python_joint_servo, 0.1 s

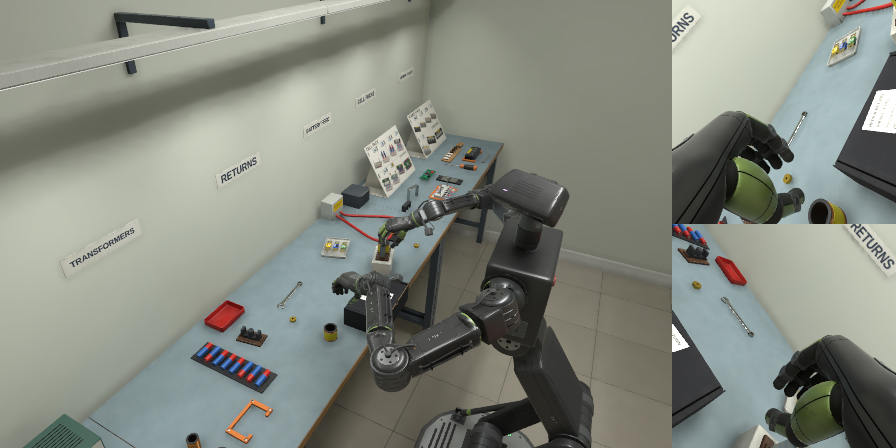R joints 73 64 -75 123 43 -52 43, 510 -194 198, 33 2 -95, 85 43 30, 21, tips 15 29 124, 21 65 126, 4 65 125, -12 64 121, -27 67 109. L joints 70 54 -74 119 43 -53 38, 517 134 180, 31 -5 -95, -78 55 -29, 29, tips 15 -25 124, 22 -69 125, 4 -69 125, -13 -70 122, -28 -71 110. Torso joints 442. Base. Camera -27 1205 1185, 41 -75 -52, -88 -47 -1
right.servo_j([1.267, 1.117, -1.313, 2.154, 0.754, -0.916, 0.746])
right.gripper.move(0.021)
right.move_thumb(0.015, 0.029, 0.124)
right.move_index(0.021, 0.065, 0.126)
right.move_middle(0.004, 0.065, 0.125)
right.move_ring(-0.012, 0.064, 0.121)
right.move_little(-0.027, 0.067, 0.109)
left.servo_j([1.216, 0.945, -1.291, 2.085, 0.744, -0.925, 0.658])
left.gripper.move(0.029)
left.move_thumb(0.015, -0.025, 0.124)
left.move_index(0.022, -0.069, 0.125)
left.move_middle(0.004, -0.069, 0.125)
left.move_ring(-0.013, -0.070, 0.122)
left.move_little(-0.028, -0.071, 0.110)
torso.move(0.442)
base.move(0.000, 0.000, 0.000)

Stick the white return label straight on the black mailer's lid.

right.servo_j([1.267, 1.117, -1.313, 2.152, 0.755, -0.916, 0.745])
right.gripper.move(0.020)
right.move_little(-0.028, 0.067, 0.109)
left.servo_j([1.199, 1.002, -1.253, 2.130, 0.712, -0.972, 0.758])
left.move_ring(-0.012, -0.069, 0.122)
